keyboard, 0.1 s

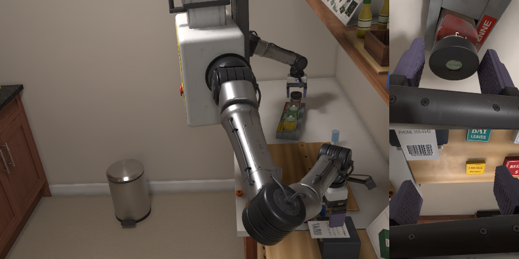R 315 795 895, 0 100 0, 8 0 -100, 94. L 442 904 1898, 0 100 0, -98 0 18, 70. Base. Camera 1861, -4 49 87, 100 8 0

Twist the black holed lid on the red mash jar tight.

L> r1 z5
